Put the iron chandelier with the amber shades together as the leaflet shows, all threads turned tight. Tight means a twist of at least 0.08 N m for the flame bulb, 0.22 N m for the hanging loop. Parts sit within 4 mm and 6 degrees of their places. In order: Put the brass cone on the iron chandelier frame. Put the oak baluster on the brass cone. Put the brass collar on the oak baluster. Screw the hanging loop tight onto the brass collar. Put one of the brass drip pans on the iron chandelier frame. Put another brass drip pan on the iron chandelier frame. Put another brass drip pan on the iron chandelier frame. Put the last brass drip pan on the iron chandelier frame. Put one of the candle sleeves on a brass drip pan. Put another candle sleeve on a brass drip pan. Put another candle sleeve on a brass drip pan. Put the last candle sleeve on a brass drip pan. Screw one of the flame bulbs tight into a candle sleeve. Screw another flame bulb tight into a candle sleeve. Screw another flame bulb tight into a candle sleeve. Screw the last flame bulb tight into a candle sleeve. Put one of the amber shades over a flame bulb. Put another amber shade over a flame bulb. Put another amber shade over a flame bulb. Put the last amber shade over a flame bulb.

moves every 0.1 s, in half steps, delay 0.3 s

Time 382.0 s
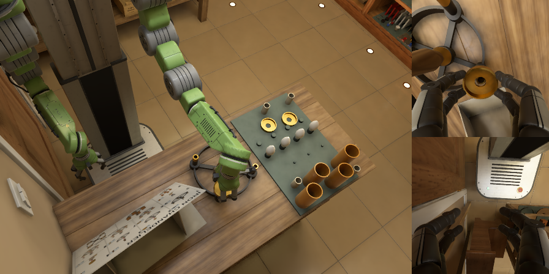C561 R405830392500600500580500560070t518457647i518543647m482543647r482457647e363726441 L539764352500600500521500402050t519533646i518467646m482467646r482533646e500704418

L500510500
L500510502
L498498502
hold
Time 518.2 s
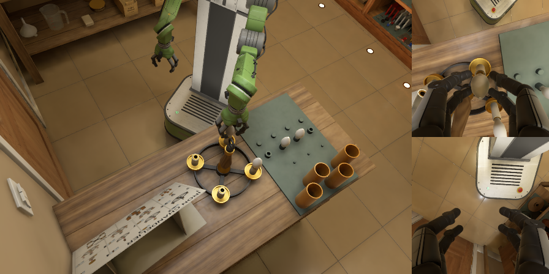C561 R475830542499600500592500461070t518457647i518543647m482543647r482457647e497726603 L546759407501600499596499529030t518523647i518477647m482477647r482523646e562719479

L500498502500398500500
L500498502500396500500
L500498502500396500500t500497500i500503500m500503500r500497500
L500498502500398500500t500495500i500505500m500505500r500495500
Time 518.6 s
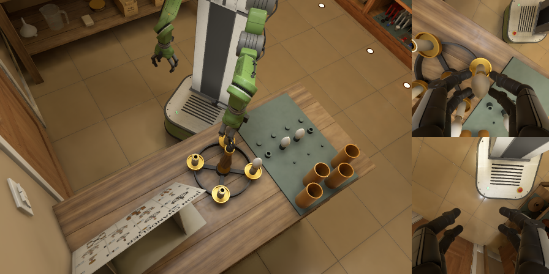C561 R475830542499600500592500461070t518457647i518543647m482543647r482457647e497726603 L546760407501600500540500592030t518523647i518477647m482477647r482523646e562721478

L500500502500404500500t500495500i500505500m500505500
L500498502500440500500t500495500i500505500m500505500r500495500
L502498502500478500500t500495500i500505500m500505500r500495500
Lt500495500i500505500m500505500r500495500
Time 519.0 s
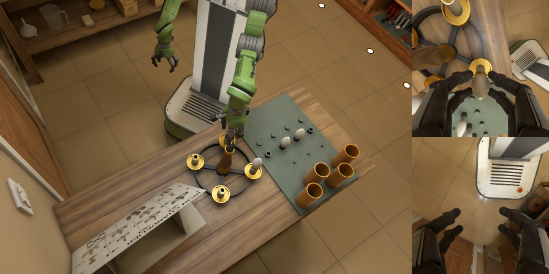C561 R475830542499600500592500461070t518457647i518543647m482543647r482457647e497726603 L546759407501600501465500594024t518520647i518480647m482480647r482520647e562723477

Lt500499500i500505500m500506500r500495500
Li500503500m500506500r500500499
Lt500496499i500504499m500503499r500497499
L500500502500508500500t500492497i500508496m500507496r500492497
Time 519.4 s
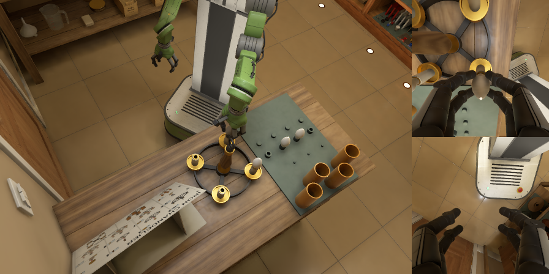C561 R475830542500600500592500461070t518457647i518543647m482543647r482457647e497726603 L546759407501600501449500586015t518515647i518485647m482485647r482516647e562723477

L500500504500544500500t500490496i500510495m500509495r500489496
L500498502498584500500
L500498502498602500500i500510496r500490496
L500498502500606500500t500491497i500511496m500510496r500489496
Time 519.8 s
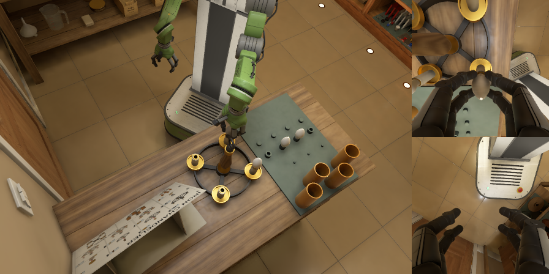C561 R475830542499600500592500461070t518457647i518543647m482543647r482457647e497726603 L546760407501600501451500587012t518515647i518486647m482488647r482515646e562723477

L500498502500606500500i500513495m500511495r500488495
L502496502500606500500t499490496i500514495m500512495
Re500500500 L500496502500604500500t499491496e502484506
L500498502500606500500i500514494
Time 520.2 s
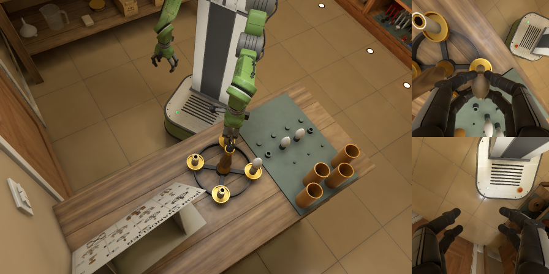C561 R475830542499600500592500461070t518457647i518543647m482543647r482457647e497726603 L546760407501600500517500598010t519513646i518487646m482488646r482513646e562722478

L502496502500606500500
L502496502500606500500
L502498502498604500500
L502498502498604500500
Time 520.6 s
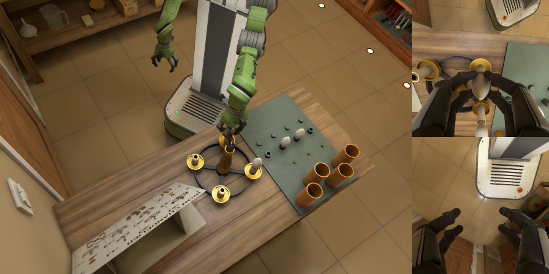C561 R475830542499600500592500461070t518457647i518543647m482543647r482457647e497726603 L546760407500600500587500548009t519512646i518487646m482488646r482512646e562720479

L502496502500606500500
L502496502500606500500
L502498502500604500500
L502496502498604500500
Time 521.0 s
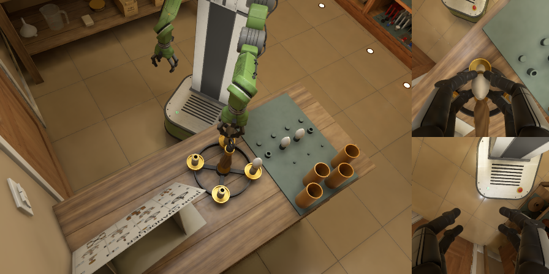C561 R475830542500600500592500461070t518457647i518543647m482543647r482457647e497726603 L546760407500600499596500472009t519512646i518487646m482488646r482512646e562718480

L502496502498606500500
L502498502500606500500
L502498502500606500500
L502496502500606500500
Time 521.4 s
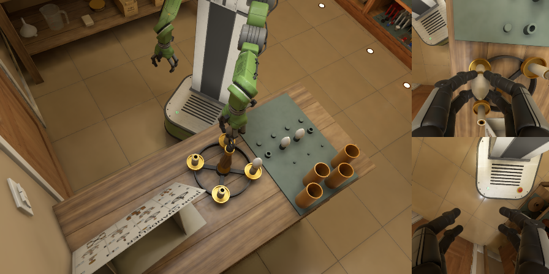C561 R475830542500600500592500461070t518457647i518543647m482543647r482457647e497726603 L546760407499600500557500418009t519512646i518487646m482488646r482512646e563715480

L502496502498606500500
L502496502498604500500
L502496502500604500500
L502496500500606500500
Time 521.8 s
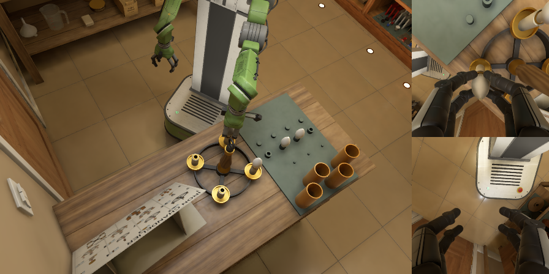C561 R475830542500600500592500461070t518457647i518543647m482543647r482457647e497726603 L546760407499600501471501404009t519512646i518487646m482488646r482512646e563712480

L502496500500606500500
L502496500500606500500
L502496500500606500500
L502496500498598502500t499493497i501511496m501509496r501492497
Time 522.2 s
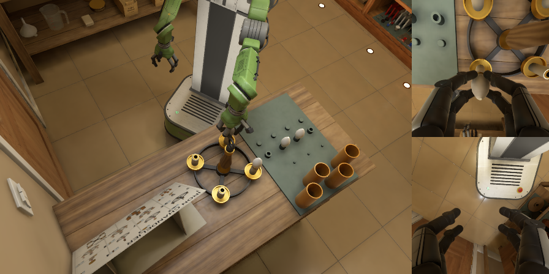C561 R475830542500600500592500461070t518457647i518543647m482543647r482457647e497726603 L546760407500600501412500453009t519512646i518487646m482489646r482512646e563709481

L500496500498562502500t500498499i500504499m500503499r500497499
L500496502500524500500t500501500i500499500m500499500r500501500
L500496502500504500500t500501500i500499500r500501500
L500498500498492500500t500501500i500498500m500498500r500501500
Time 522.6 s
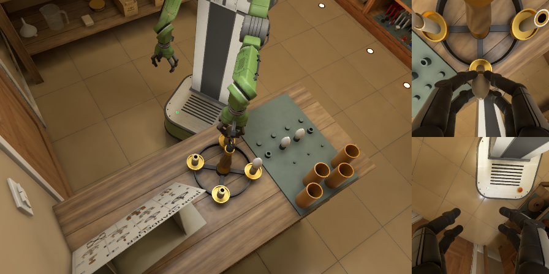C561 R475830542500600500592500461070t518457647i518543647m482543647r482457647e497726603 L546760407500600501403500523010t519513646i518487646m482489646r482513646e563706481

L500498502498454500500t500502500i500498500m500497500r500502500
L500498502498416500500t500506500i500494500m500493500r500506500
L500498500500400500500t499509500i500491500m500490500r500510500
L500500500500396500500t499506500r500509500
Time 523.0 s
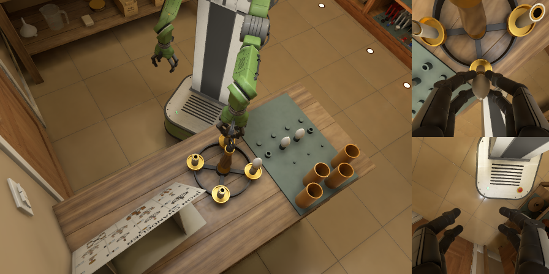C561 R475830542499600500592500461070t518457647i518543647m482543647r482457647e497726603 L547760407500600500403500522014t519515647i518485646m482487646r482514646e563706481

L500500502500396500500i500496500m500496500r500504500
L500500504500396500500
L500498504500398500500
L500498502500398500500
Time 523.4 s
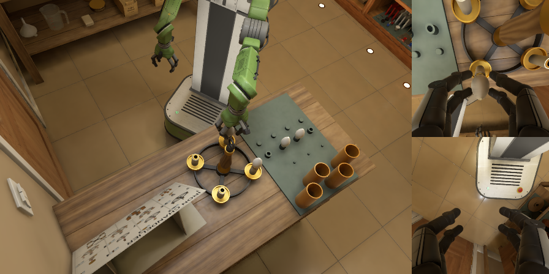C561 R475830542499600500592500461070t518457647i518543647m482543647r482457647e497726603 L546760406500600500413500450030t518523647i518477647m482477646r482524646e563709481

L500498502500396500500
L500500502502396500500
L502498502500398500500
L502498502500398500500
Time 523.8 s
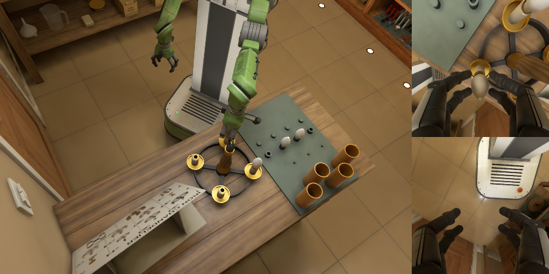C561 R475830542499600500592500461070t518457647i518543647m482543647r482457647e497726603 L546760407500600500472500404030t518523647i518477647m482477646r482524646e563712481

L500500502500396500500
L500498502500396500500
L500498502500398500500
L500498502500398500500
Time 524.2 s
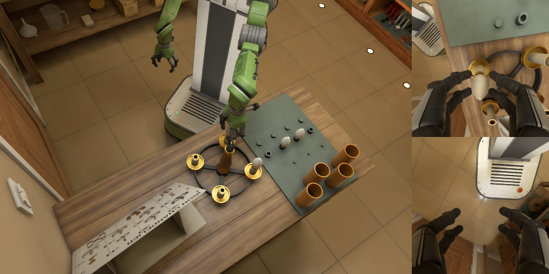C561 R475830542499600500592500461070t518457647i518543647m482543647r482457647e497726603 L546760407500600500547500412030t518523647i518477647m482477646r482524646e562715480

L500500502500396500500
L500498500500396500500
L500498502500396500500
L502498502500398500500
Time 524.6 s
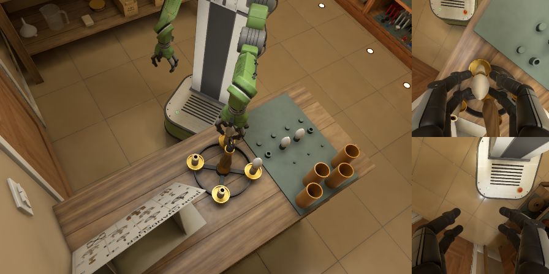C561 R475830542499600500592500461070t518457647i518543647m482543647r482457647e497726603 L546760407500600500595500470030t518523647i518477647m482477646r482524646e562717479

L502500504500398500500
L500498502500398502500
L500498502500396500500
L500498502500396500500
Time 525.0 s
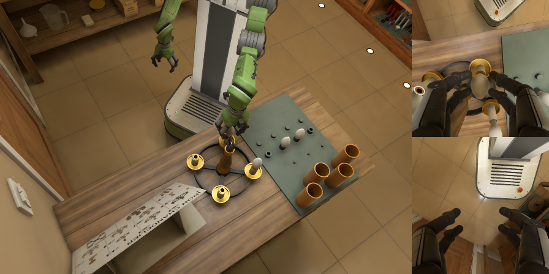C561 R475830542499600500592500461070t518457647i518543647m482543647r482457647e497726603 L546760407500600500593500536030t518523647i518477647m482477646r482524646e562720479

L500500502500398500500
L500498502500398500500
L502498502500396500500
L502498502498396500500t500497500i500503500m500502500r500498500
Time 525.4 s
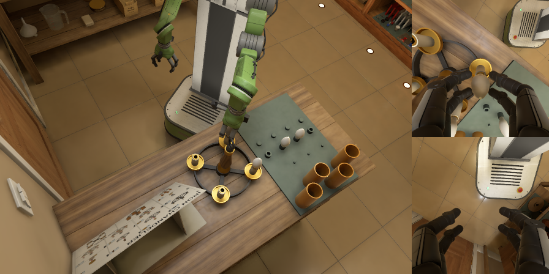C561 R475830542499600500592500461070t518457647i518543647m482543647r482457647e497726603 L546760407500600500533500595030t518523647i518477647m482477646r482524646e562722478

L500498502498398500500t500495500i500505500m500504500r500496500
L500500504500404500500t500495500
L500498502500440500500t500495500i500505500m500504500r500496500
L500498502500478500500t500495500i500505500m500504500r500496500
